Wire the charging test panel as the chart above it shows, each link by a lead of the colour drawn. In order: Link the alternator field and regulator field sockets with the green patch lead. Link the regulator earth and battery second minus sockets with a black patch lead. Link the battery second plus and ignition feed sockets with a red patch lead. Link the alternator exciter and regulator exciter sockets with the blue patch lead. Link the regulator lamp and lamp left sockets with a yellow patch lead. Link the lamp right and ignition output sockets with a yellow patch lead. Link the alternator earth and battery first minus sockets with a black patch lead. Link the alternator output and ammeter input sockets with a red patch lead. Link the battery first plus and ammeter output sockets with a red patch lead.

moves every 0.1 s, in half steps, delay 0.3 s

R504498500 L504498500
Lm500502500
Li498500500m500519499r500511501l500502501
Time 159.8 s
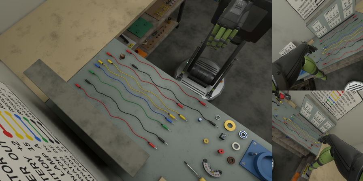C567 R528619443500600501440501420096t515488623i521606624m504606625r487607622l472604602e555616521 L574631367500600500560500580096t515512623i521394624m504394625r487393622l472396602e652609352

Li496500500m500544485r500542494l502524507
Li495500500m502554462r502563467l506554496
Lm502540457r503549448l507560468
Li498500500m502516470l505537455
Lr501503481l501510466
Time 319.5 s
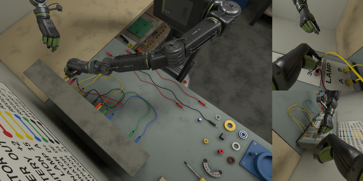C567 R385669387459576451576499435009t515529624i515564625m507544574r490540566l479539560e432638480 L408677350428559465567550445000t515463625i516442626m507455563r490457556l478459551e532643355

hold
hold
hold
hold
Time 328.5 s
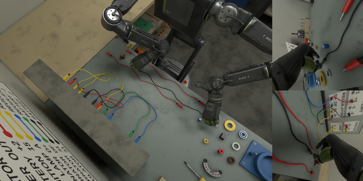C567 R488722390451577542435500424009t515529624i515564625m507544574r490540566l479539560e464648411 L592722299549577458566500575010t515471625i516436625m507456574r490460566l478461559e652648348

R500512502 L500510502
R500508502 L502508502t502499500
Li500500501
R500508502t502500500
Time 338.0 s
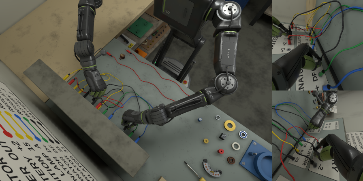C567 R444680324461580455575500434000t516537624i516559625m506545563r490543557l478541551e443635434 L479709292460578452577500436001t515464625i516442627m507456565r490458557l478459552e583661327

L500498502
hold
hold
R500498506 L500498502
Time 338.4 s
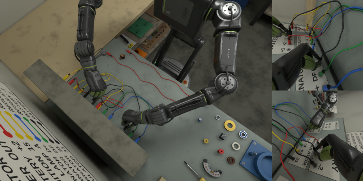C567 R444680324461580455575500434000t516537624i516559626m506545563r490543556l478541551e443635434 L479709292460578452577500436001t515464625i516442627m507456565r490458557l478459552e583661327

R505498512
R503498512496498504500
R501496510494498506500t500510497i502490497l500501500e496494508
R498496504t500506498i501493498
R496496498m500500501r500500501l501500501
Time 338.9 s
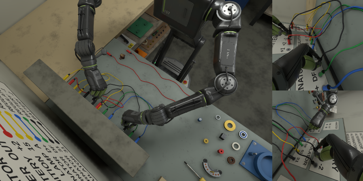C567 R444680325460580455575500434000t515537624i516559626m506545563r490543556l478541551e443634436 L479709292460578452577500436001t515464625i516442627m507456565r490458557l478459552e583661327

R496500496m500499502
R496498496
Rt500508498l500499501
R494496500t499509497i501491497
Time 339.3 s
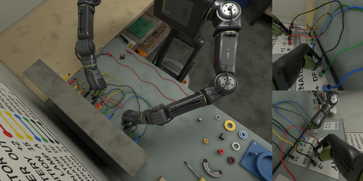C567 R443680325459578453576500435001t514537624i516559626m506545564r490543557l478542552e442633437 L479709292460578452577500436001t515464625i516442627m507456565r490458557l478459552e583661327

Rt499510497i502490497m500501499r500500499l500500499
Rt499511496i502488496
Rt499513496i502487496m500501498l500501499
Rt499514495i502486495
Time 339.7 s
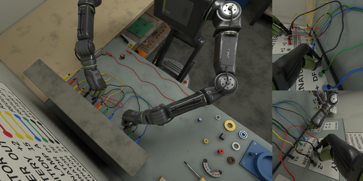C567 R443680324459578453576500435000t515537624i516559626m506544565r490543557l478541552e443634436 L479709292460578452577500436001t515464625i516442627m507456565r490458557l478459552e583661327

Rr499501499
hold
R498496502
R504496508
R507496510502500500500
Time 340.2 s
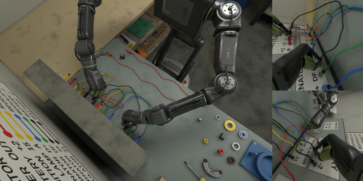C567 R443680324459578453576500435000t516537624i516559626m506545563r490543556l478542551e443634436 L479709292460578452577500436001t515464625i516442627m507456565r490458557l478459552e583661327

R508496508506500494500t500512496i501487496
R504496502508500492500t501507498i501491497
R498496498t501506499i501493498m500500501
R496496496m500499502r500499501l501499501 Lt499492497r500500501l500500501
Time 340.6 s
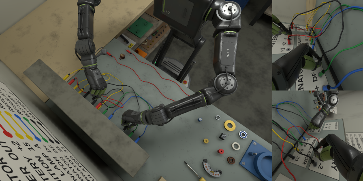C567 R444680325460579454576500435000t513538624i516559626m506545563r489543556l478542551e442633437 L479709292460578452577500436001t515464625i516442627m507456565r490458557l478459552e583661327

R496498496r500499502
Rt501507498
R496496500t501509497i501492498
Rt500510496i501491497r500500499
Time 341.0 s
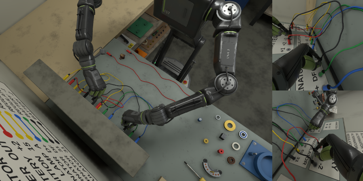C567 R443679324462582456576500435000t514536625i516559626m506545564r490543557l478541552e443634435 L479709292460578452577500436001t515464625i516442627m507456565r490458558l478459553e583661327

R496498498t501511496i502489496m500501499l500501499
Rt501512496i502487496r500501499
Rt501514495i502487495r500501499
Rm500500499
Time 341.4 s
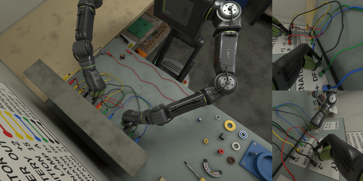C567 R443679324462582456576500435000t514537624i516559626m506544564r490542557l478541552e444634434 L479709292460578452577500436001t514464624i516442627m507456565r490458558l478459553e583661327

R498498504i502487495 L500498502
R504498508t500514495r500500499
R505498512500502500500
R506498508500506498500t501510497i501490497
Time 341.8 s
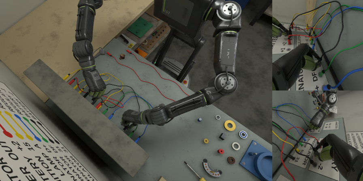C567 R443679324462582456576500435000t515537624i516559625m506545563r490543556l478542551e444634434 L479709292460578452577500436001t514464624i516442627m507456565r490458558l478459553e583661327

R504496504502508498500t501506498i500494498
R504498502502510498500m500500501r500500501
R502498500502508498500m500499502l501499501
R498498498500504500500r500499502
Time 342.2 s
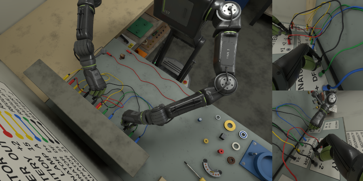C567 R444680325461582458574500433000t514537624i516559626m507545563r490543556l478542551e443633435 L479709292460578452577500436000t514464624i516442627m507456565r490458558l478459553e583661327

R494498498 Lt501492498
R494498498
hold
R498498500
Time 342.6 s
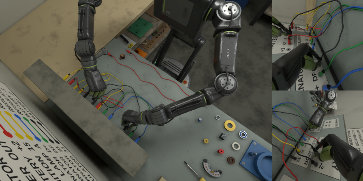C567 R443680324460583460571500429000t514537624i516559625m507544565r490542558l479541552e444632434 L479709292460578452577500436000t514464624i516442627m507456565r490458558l478459553e583661327

hold
hold
hold
R500496500500502500500t502508498i501492498m500500501l500500501 L500496502502500500500t501491498i502509497
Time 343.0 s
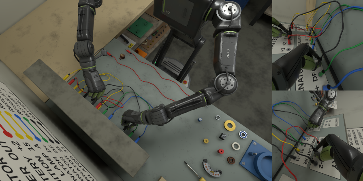C567 R443680324460583460571500429000t514537624i516559625m507544565r490542558l479541552e444633433 L479709292460578452577500436001t514464625i516442627m507456565r490458558l478459553e583661327

R500496498502504498500t502509498 L498496500502502498500t501490497i502510496r500500499
R496496496m500501499r500501499l500501500e511494487 L496496496m499499499r500499499l500500499
R492498496500502500500l500501499e509498488 L494496494r500499498
R490498495t501510497i502489497r500501498 L494498494500500500500t500488496i502512496m500499498
R490500495t500512496i502488496m500500499l500500499 L492498494t500487496i502514496l501500499
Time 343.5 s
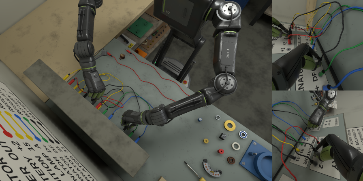C567 R443679323460583461570500428000t514537624i516559626m507544565r490542558l478541553e445633433 L479709291460579453577500436000t515464625i516442626m507456565r490458558l478459553e582661327

Rt500514495i502486495 L494498494t500485495i502515495
R494500498t500516494i502485494 L496498494t499484494i502517493
R496498500t501518493i503483494 L498498496t500482493i503519492
R494498502t501519493i503483494 L498498498t500481493
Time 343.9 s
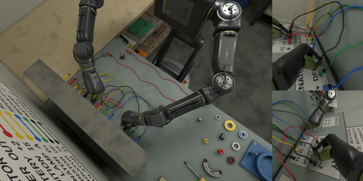C567 R442679322460583462569500428000t515537624i516559626m507545564r490543557l478542552e446632431 L478709291460579454576500435001t516464625i517442626m507455563r490457557l478459552e580662328

Rm500500499
R496500500t501518493
hold
hold
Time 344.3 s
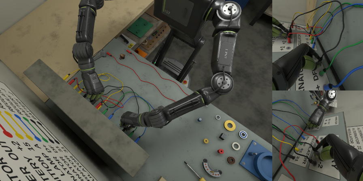C567 R441679322460583462569500428000t515538624i516559626m507545563r490543556l478541551e446633431 L478709290460579453576500435000t516464624i518443626m507455563r490457557l479459551e579662328

R498500504500500500500t501514495i502487495 L500498500500500500500t500486495i501514495
R500498506502498498500t500505499i500495499 L500496502502502498500t500495499i500505499
R503498510t500499500i500501500 L504498506t500501500i500499500
R511500517t501497500i500503500 L509500513t500503500i500497500e508494496
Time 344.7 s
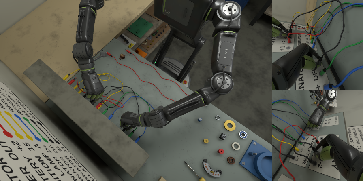C567 R441679322460583462569500428000t515538624i516559626m507545562r490543556l478541551e446633430 L478709290460579453576500435000t516464624i518442626m507455563r490457557l479459551e579662328

R523502529t501497500 L519502523t500503500
R530500538t501503500i500495499m499499512r500497510l501498508 L527502529t499497500i498504499m500501508r500501506l501502506
R521498525t501509498i501489497m500499510r500497509l501498507 L519502521t500492498i499509497m499502511r500502509l500502508
Rt501515495i502484495m500500505r500499504l501499503 Lt501484495i501517494m500501506r500502505l500501505
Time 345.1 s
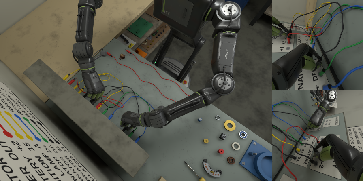C567 R443680324461584462570501428003t515535624i516562626m507545562r490543556l478541551e445632432 L479709291461580455576500435005t515467625i518439626m507455563r490457557l479459551e580661327

R498500498t502519492i503481492m500500497r500500497l500501498 L496498498t500499500i499500500m500500502r500500502l500500502
R496500496t499500500i500499500m500500502r500500502l500500502 L494498496t501499500i500501500m500500502r500500502l500500501
R488498493t500504499i501495499m500500501r500500501l500500501 L493496490t501493498i501506498m500500499r499500500l500500499
R481500487t500507497i501492497m500500498r500501498l500500498 L487498483t500487495i502513495m500500497r500500497l501500497
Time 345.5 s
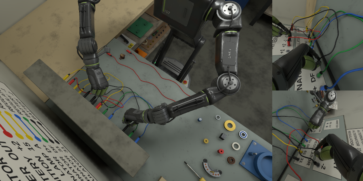C567 R446680327461584462570500428000t516540623i516556625m507544571r490540563l479540557e443630436 L481710294460580455576500435000t515461623i517447624m506456572r490459564l479461558e585661327

R473502481t500509497i502491497m500500497r500500497l501501498 L481500477t499496499i501505499r500500497
R467502476m500500497r500500497l501501498 L480500469m500500497r500500497l501499498
R469504478t499511496i502488495m500500497r500500497l501501498 L480500469t498498499m500500497r500500497l500499498
R471504480t497513495i502486494m500500497 L483502471t497498499i500501499m500500497l500500498
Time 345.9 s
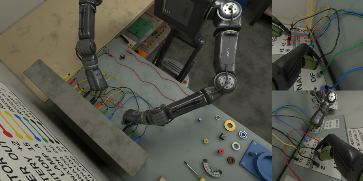C567 R445680326461584463570501429000t517540623i516556625m506544570r490541562l478540556e444632434 L480710293461580455575500434000t518458623i517448624m506456570r490459563l479461556e582661327

R475504485m500500497r500501497l500500498 L483502471t496499500i499500500r500499498l500499498
R475504485t496513495i501485494m500500497l500500498 Lt496500500i499499500r500499500l500499500
Rt496515494i501483493r500501498l500500498 Lt497496499i500503499
Rm500501498l500501498 Lt497495499i500504499m500499499r500499499l500500499
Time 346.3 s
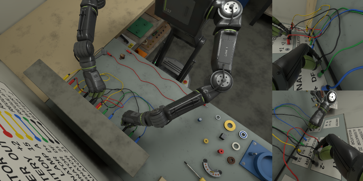C567 R443680324462585463571501429000t521542623i518556625m507544566r490541559l479541554e446634431 L479710292461581456575500434000t519459623i518449624m506456567r490459560l479460554e578662329

Rr499501499 Lt497494498i500505498m500499498r500499498
Rr499501499 Li500506498m500499498r500499497l500499498
Lt496496499i499504499m500500498
Rr500501499
Lt496496499i499503499m500500499
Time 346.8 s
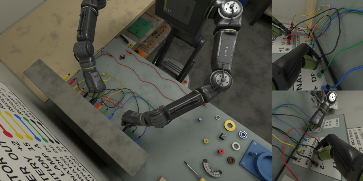C567 R444680324462585463571501429000t522542623i517555625m507545563r490542556l478542551e446635430 L479710292461581456575500434000t520458623i518448624m506455565r490458558l478459552e577662329

Ri502485494 Lt497497499i500502499
Rt496514495 Lt497498499i500501499m500500501r500500501l501501501
R482502491t495512496i501487495m500500501r500500501l500500501 L487498479t496499500i499500500m500500502
R498498502t494502499i500495498m500498503r500500503l500500503 L498496498t496505501i499495501m500499503r500501502l501501503
R511488513498504502500t494491501i499505500m500500506r500498507l501498506e488462529 L507488512498496502500t496510501i498489501m500501504r500502506l500501503
R521472523498506502500t494488501i499508500m500499506r500498508l501497507 L515476523498494500500t496512501i498488501m500501508r500501504l500502506
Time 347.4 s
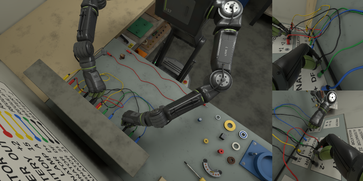C567 R443680324462585463571501429000t522542623i517555625m507545563r490543556l478542551e446635430 L479710292461581456575500434000t520458623i518448624m507455564r490457557l478458552e577662329

R530464538498512504500t494487502i499509501l500499503 L526466533500488498500t497509500i498489501e543460486
R537468554500522506500t498493501i499505501m500500502r500499503l500500502 L540460542504476494500t499504501i499496501m500500505r500500502l500501504
R531482558500530506500t499498500m500500502l500500502 L544462540509468490500t500501500
R519504551500530504500m500500502r500500501l500500501 L538474530513468485500i500501500r500500502
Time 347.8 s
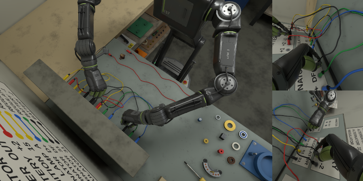C567 R445678325460584463569501427001t517535624i516560625m507544569r490541563l479540557e444628435 L480708293462580454577500436004t516467624i516439625m507456569r490459562l479460556e584660326

R508520544500528504500m500500502l500500501 L533486520515470481500r500500502
R500528542500526504500m499500502 L529492514515474479500
R498528542500526504500m499500502 L531494514517474477500r500501501
R500528544500524504500 L533492516515474475500
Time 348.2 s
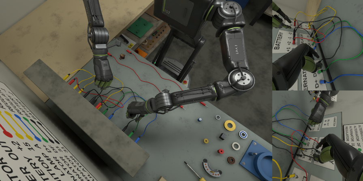C567 R451675337450582471554503416010t515529624i515565626m507543571r490540566l478539559e445614442 L489701301477585453588497453010t515471624i515435626m507456574r490459564l478461560e592649324

R500528546500524504500 L537492518513476475500
R499530548500526504500 L539494518513476475500
R497536552500526506500e494512502 L541496516509476474500
R495540556500528506500 L545500514505474474500
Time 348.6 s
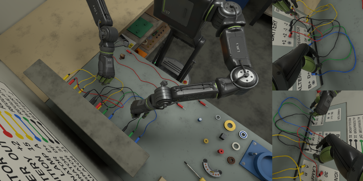C567 R450681347443580481537505407010t515529624i515565626m506543574r490540566l478540559e445612445 L497701304501592462595487471010t515471624i515436625m507456574r490460566l478461560e592644324

R493540560500530506500 L549502517501472476500e498476502
R494542568500532506500 L555504521495470480500
R494540572500534506500 L561502523487470485500
R494534572500532506500 L561504523480472491500
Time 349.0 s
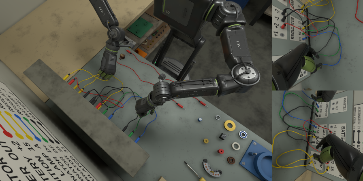C567 R449689358437578493517505402010t515529624i515565626m506543574r490540566l478540559e443615446 L507700308525593472595471487010t515471624i515436625m507456574r490460566l478461560e591640325

R496530570500530506500 L557504523478472499500
R497524566500528506500e488534503 L553506523476474505500
R499520562502526506500e488532503 L551506523474476507500
R499516560502526506500 L547506522472476509500
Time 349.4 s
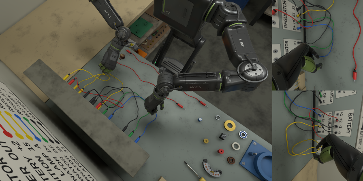C567 R447698374434575508493505400010t515529624i515565626m506543574r490540566l478540559e441620447 L520702312541587472591460511010t515471624i515436625m507456574r490460566l478461560e596636325

R499514556500524506500 L545508522473476511500
R499514556500524504500 L545510522475476513500
R499514558502524504500 L545512520475476513500
R499514558502524504500 L543512520475474513500
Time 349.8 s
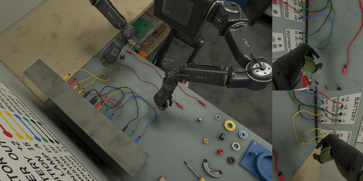C567 R447703388434572522473504404010t515529624i515565626m506543574r490540566l478540559e439626448 L532703317544582463588469535010t515471624i515436625m507456574r490460566l478461560e603636325

R499516558500524506500 L543516522479472513500
R501520560500526506500 L543520522481472511500
R499526556500528506500e499526490 L539528518484472509500e478530495
R500536546500526504500 L531536516490472505500e470528498
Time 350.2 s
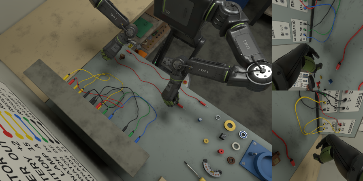C567 R446706401437570533456503410010t515529624i515565626m506543574r490540566l478540559e437630449 L541706321543579456582486556010t515471624i515436625m507456574r490460566l478461560e606640325

R500542532502520504500 L519542511496478502500
R501544516502510502500 L510542505
R502538504 L502534502500498500500
R502526500 L500522502
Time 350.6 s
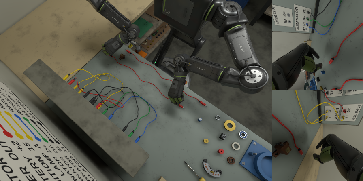C567 R446712413442568545439500421010t515529624i515565626m506543574r490540566l478540559e437637448 L550712325547577457568499573010t515471624i515436625m507456574r490460566l478461560e603647325

R502512500 L500510502
R500504502
R500500502
L500498502
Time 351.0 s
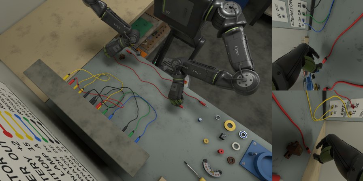C567 R446720415443567548435500424010t515529624i515565626m506543574r490540566l478540559e437644445 L551720325549576459565499576010t515471624i515436625m507456574r490460566l478461560e600652325

hold
hold
hold
R502498500
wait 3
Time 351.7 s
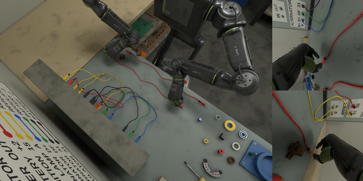C567 R446721415443567548435500424010t515529624i515565626m506543574r490540566l478540559e437644445 L551721325549576459565499576010t515471624i515436625m507456574r490460566l478461560e600652325

R504512506498498500500 L504510498
R506526508 L508522494498498502500
R504530506500498500500 L506524496
R502526504e502512492 L502522500
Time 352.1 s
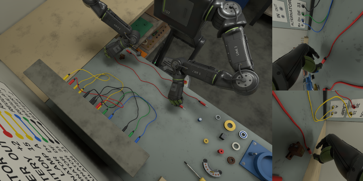C567 R447721415443567548436500424010t515529624i515565626m506543574r490540566l478540559e438644445 L551721325549576458565499576010t515471624i515436625m507456574r490460566l478461560e600652325

R502520502 L500518502
R500512502 L500512502
Rt501500500 L502508504
hold
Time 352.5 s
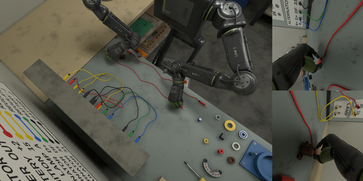C567 R447728416443567547436500423010t515529624i515565626m506543574r490540566l478540559e438648444 L552727324549576458564500577010t515471624i515436625m507456574r490460566l478461560e600655325

R500506502t502500501i500499500 Li500501500
Lt502496500i501505499m500500499r500500499l501500499
Rt503500501 Lt502491498i501510497m500500497r500500497l501500497
Lt503489498i502511497
Rt503507500i501494500 Lt502492498m500500497r500500497l501500497
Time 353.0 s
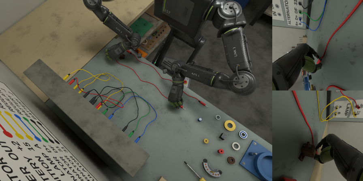C567 R447728415442567547436499423009t513529624i515564625m506543574r490540566l478540559e438649443 L552727324549576458564501577010t514470624i515436625m507456574r490460566l478461560e600656325

Rt502507500 Lt501497499m500500497r500500497l501499497
Rt502508500i501494500 Lt501497499m500500497
Rt502507499i501492499 Lm500500497r500500497l500500498
R502508506t501507499i501491499 Lt501496499m500500497l500500498
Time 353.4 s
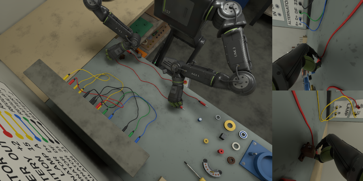C567 R447728415442567547436499423009t513530625i515564626m506543574r490540566l478540559e439649443 L551727324549576457564502577001t514464623i516439624m507456571r491460563l479461557e600656325

Rt502503499i501494499 Lm500500497r499499497l500500498
Rt502507498i502490497m500500499r500500499l501500499 Lm500500497l500499498
Rt502511496i502486495m501500497r500500497l501500497 Lm500500497
Lm500499498r500499499l500499499
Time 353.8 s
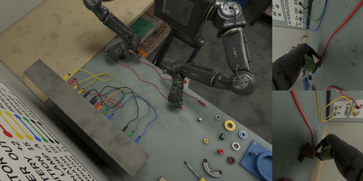C567 R447728415442567547436498423001t514537625i515561627m506543574r490540566l478540559e439649443 L551727324549576457564502577001t514464623i516440624m507456567r491460559l479461554e600656325

Rt502511496i503485495m500500497r500500497l501500497 Ll500499499
Rt502510497m500500497r500500497 Lr500498499
Rm500500497l500500498 Ll500499499
Rm500500497r500500497l500500498
